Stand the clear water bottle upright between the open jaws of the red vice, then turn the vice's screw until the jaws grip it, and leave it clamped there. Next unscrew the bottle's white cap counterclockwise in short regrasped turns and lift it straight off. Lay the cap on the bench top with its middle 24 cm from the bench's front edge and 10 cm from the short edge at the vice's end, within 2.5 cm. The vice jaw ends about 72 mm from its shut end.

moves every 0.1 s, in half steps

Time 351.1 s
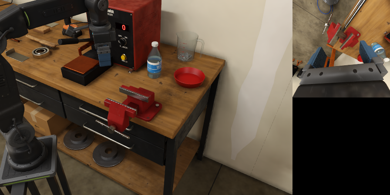C538 R462615452500600500476500597094

hold
R505502509501498498500
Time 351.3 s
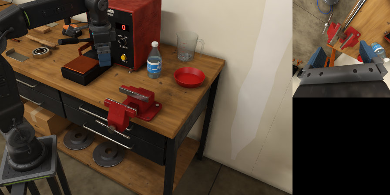C538 R462615452500600500476500597094

R513506523503494495495
R525510545507486490500
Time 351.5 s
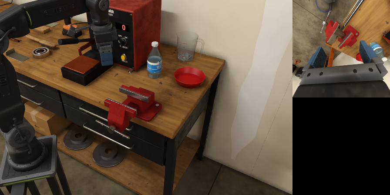C538 R464616455502600501473499596094

R539514566512480484491
R548518582514476482500
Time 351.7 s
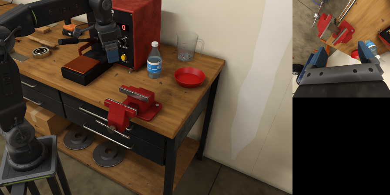C538 R469617463508599507465497594085

R552520591515474481496
R553522593517472479500
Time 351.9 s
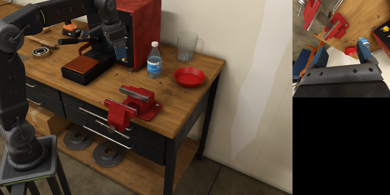C538 R474619473514598513455494589081

R553522593517472479496
R553520593517472479500
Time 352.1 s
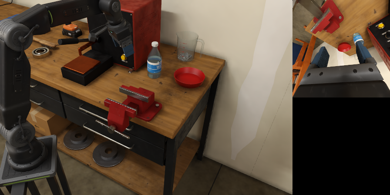C538 R480622482520596521446493584077

R553518593517472479496
R553518593516472477500
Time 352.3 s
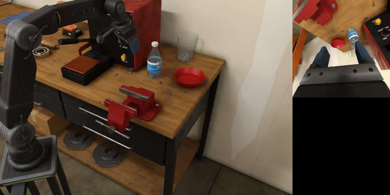C538 R486624492525593528437493577073

R551518594516474477496
R551520594517472479500
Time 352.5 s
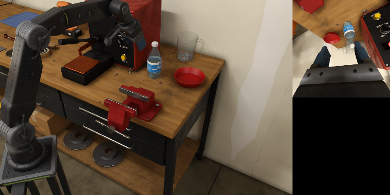C538 R491626502529589536429494570069

R551518594517472479496
R552520591515474479500
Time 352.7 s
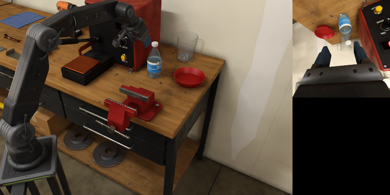C538 R496628512531584544422496562065

R551522592515476481496
R550526590512480484500
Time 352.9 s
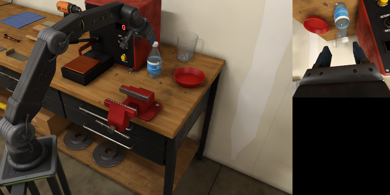C538 R502630522532580551417498556061

R546528583509486489500
R537528566507492494500
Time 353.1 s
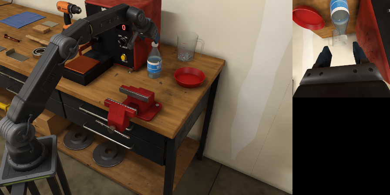C538 R507633530533577554414500552061

R526522547
R516512527
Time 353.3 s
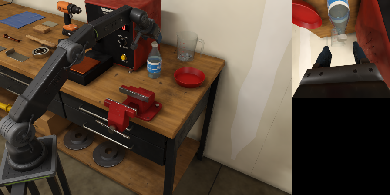C538 R509636534533577555414500551061

R507504510
hold
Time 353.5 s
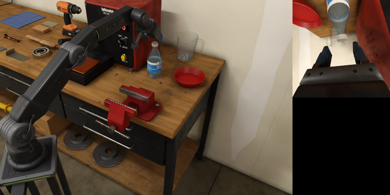C538 R509636535533577555414500551061

R500500500
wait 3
R503510510500500500496
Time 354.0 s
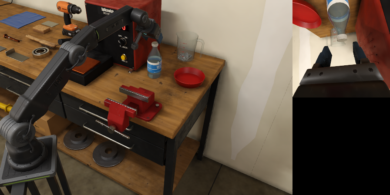C538 R509636535533577555414500551061

R505522519500500500489
R507536525
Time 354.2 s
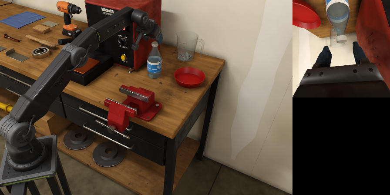C538 R510637536533577555414500551061

R509540525500500500485
R507540517
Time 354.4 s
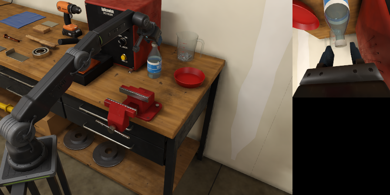C538 R511641539533577555414500551047

R504532505
R500516500
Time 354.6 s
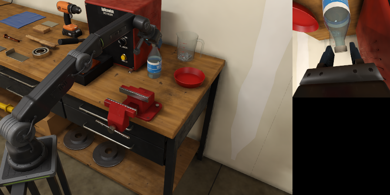C538 R511646541533577555414500551045

R500504500
hold
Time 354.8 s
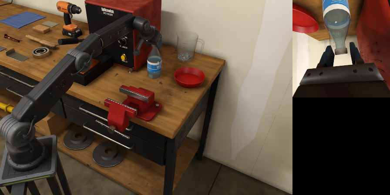C538 R511646541533577555414500551045

R500502500500500500472
hold
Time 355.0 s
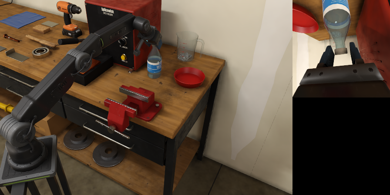C538 R511647541533577555414500551045

hold
hold
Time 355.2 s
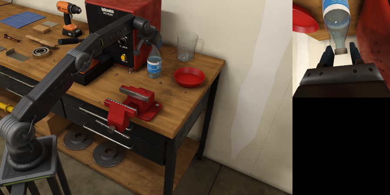C538 R511647541533577555414500551045

hold
hold
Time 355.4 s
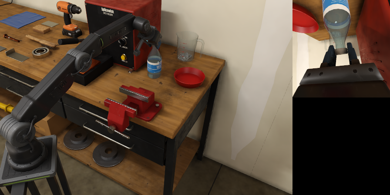C538 R511647541533577555414500551031

hold
hold
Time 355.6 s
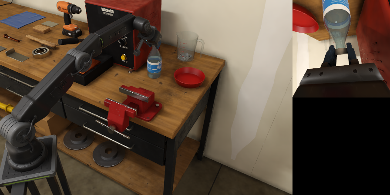C538 R511647541533577555414500551031

hold
hold
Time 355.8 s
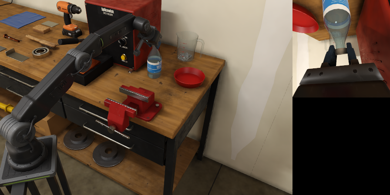C538 R511647541533577555414500551031

R499486496
R497470490
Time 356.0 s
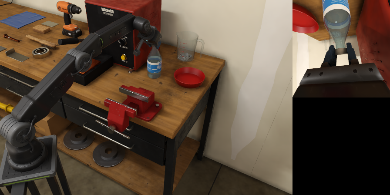C538 R511646540533577555414500551031

R492444471
R484430450
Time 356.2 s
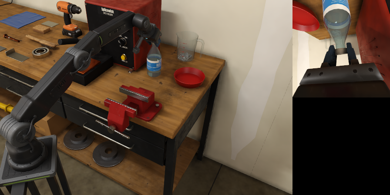C538 R510641538533577555414500551031

R476424430
R472432416
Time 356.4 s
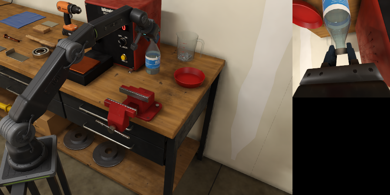C538 R508633531533577555414500551031

R471434411
R471434411
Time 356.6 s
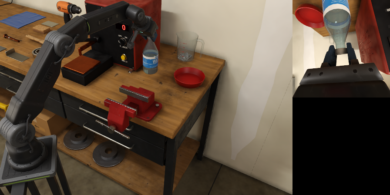C538 R505627521533577555414500551031

R471438411
R470444407
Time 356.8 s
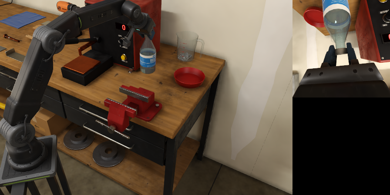C538 R502620512533577555414500551031

R469450405
R468456401
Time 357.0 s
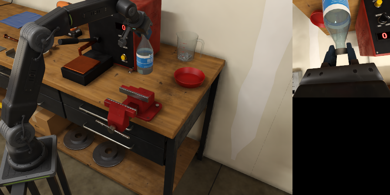C538 R498615501533577555414500551031

R468468399
R467476397
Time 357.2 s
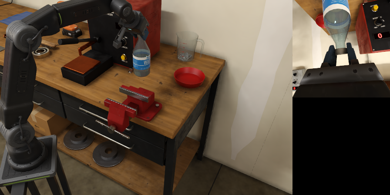C538 R495611491533576555414500551031

R467486395
R464492394
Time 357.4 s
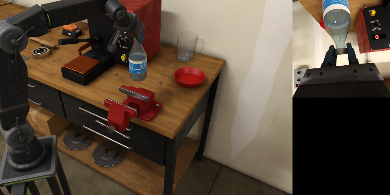C538 R491610479533576555414500551031

R466496393
R467498395
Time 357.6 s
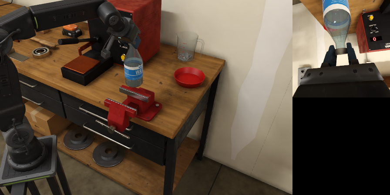C538 R487610468533576555414500551031

R471506411
R478512429
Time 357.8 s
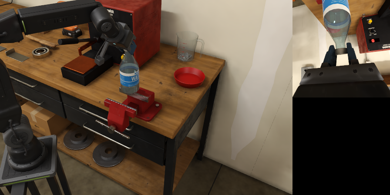C538 R484610458533576555414500551031

R489518460
R496518485
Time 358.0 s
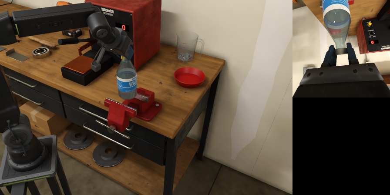C538 R482612453533577555414500551031

R499512496
hold
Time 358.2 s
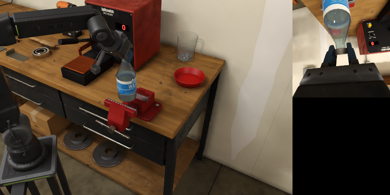C538 R482614452533577555414500551031

hold
hold
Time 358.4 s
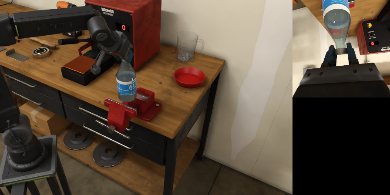C538 R482614452533577555414500551031

hold
hold
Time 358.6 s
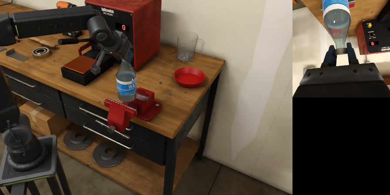C538 R482614452533577555414500551031

hold
R501510502
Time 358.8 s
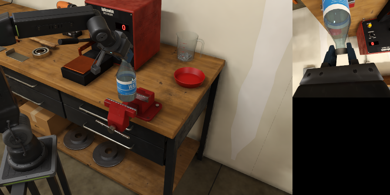C538 R482614452533577555414500551031

R501526502
R501544502
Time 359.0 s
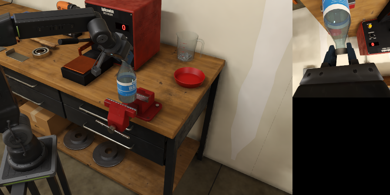C538 R482617453533577555414500551031

R500552500
R499554498
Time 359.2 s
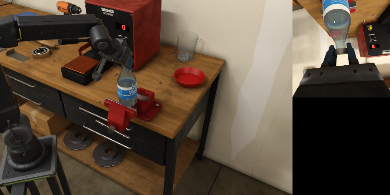C538 R482622453533577555414500551031

R499550498
R500536500
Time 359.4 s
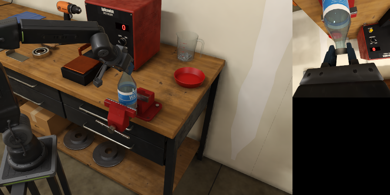C538 R482628453533577555414500551031

R500524500500500500519
R500510500
